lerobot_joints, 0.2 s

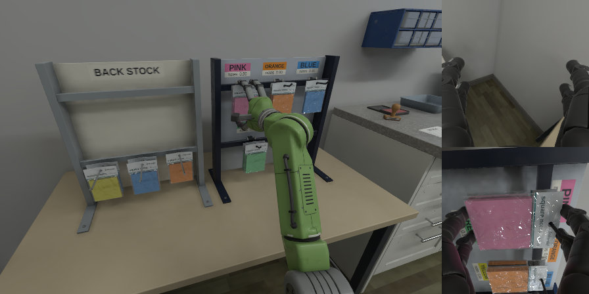R joints -1 23 68 52 30 -63 10, 774 -141 325, 98 20 0, 0 -2 100, 112, tips 18 -64 147, 18 64 148, -18 65 147, -18 -63 147. L joints 58 22 73 94 122 145 -135, 325 587 371, 52 83 -20, 85 -48 21, 126, tips 18 74 147, 18 -74 147, -18 -74 147, -18 74 147. Torso joints 373. Base. Head -5 27. Camera 124 -7 509, 89 -8 -46, -9 -100 0
{"right_j1.pos": -0.8, "right_j2.pos": 23.3, "right_j3.pos": 67.8, "right_j4.pos": 52.1, "right_j5.pos": 30.1, "right_j6.pos": -62.7, "right_j7.pos": 10.1, "right_grip.pos": 89, "right_thumb_x.pos": 18.4, "right_thumb_y.pos": -64.4, "right_thumb_z.pos": 147.2, "right_index_x.pos": 18.4, "right_index_y.pos": 63.7, "right_index_z.pos": 147.6, "right_middle_x.pos": -18.4, "right_middle_y.pos": 64.6, "right_middle_z.pos": 147.0, "right_ring_x.pos": -18.4, "right_ring_y.pos": -63.2, "right_ring_z.pos": 147.4, "left_j1.pos": 58.1, "left_j2.pos": 22.4, "left_j3.pos": 73.4, "left_j4.pos": 93.9, "left_j5.pos": 122.5, "left_j6.pos": 144.7, "left_j7.pos": -135.3, "left_grip.pos": 100, "left_thumb_x.pos": 18.4, "left_thumb_y.pos": 74.0, "left_thumb_z.pos": 146.6, "left_index_x.pos": 18.4, "left_index_y.pos": -74.1, "left_index_z.pos": 146.5, "left_middle_x.pos": -18.4, "left_middle_y.pos": -74.1, "left_middle_z.pos": 146.5, "left_ring_x.pos": -18.4, "left_ring_y.pos": 74.1, "left_ring_z.pos": 146.5, "t1.pos": 372.9, "forward.pos": 0.0, "left.pos": 0.0, "turn_left.pos": 0.0, "pan.pos": -5.0, "tilt.pos": 27.1}

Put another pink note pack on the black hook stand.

{"right_j1.pos": -0.9, "right_j2.pos": 23.4, "right_j3.pos": 67.4, "right_j4.pos": 51.9, "right_j5.pos": 29.8, "right_j6.pos": -62.2, "right_j7.pos": 10.0, "right_grip.pos": 78, "right_thumb_x.pos": 18.4, "right_thumb_y.pos": -61.4, "right_thumb_z.pos": 148.2, "right_index_x.pos": 18.4, "right_index_y.pos": 58.7, "right_index_z.pos": 148.6, "right_middle_x.pos": -18.4, "right_middle_y.pos": 59.6, "right_middle_z.pos": 148.0, "right_ring_x.pos": -18.4, "right_ring_y.pos": -58.2, "right_ring_z.pos": 148.4, "left_j1.pos": 58.1, "left_j2.pos": 22.3, "left_j3.pos": 73.4, "left_j4.pos": 93.9, "left_j5.pos": 122.5, "left_j6.pos": 144.7, "left_j7.pos": -135.3, "left_grip.pos": 100, "left_thumb_x.pos": 18.4, "left_thumb_y.pos": 74.0, "left_thumb_z.pos": 146.6, "left_index_x.pos": 18.4, "left_index_y.pos": -74.1, "left_index_z.pos": 146.5, "left_middle_x.pos": -18.4, "left_middle_y.pos": -74.1, "left_middle_z.pos": 146.5, "left_ring_x.pos": -18.4, "left_ring_y.pos": 74.1, "left_ring_z.pos": 146.5, "t1.pos": 372.9, "forward.pos": 0.0, "left.pos": 0.0, "turn_left.pos": 0.0, "pan.pos": -5.1, "tilt.pos": 27.2}
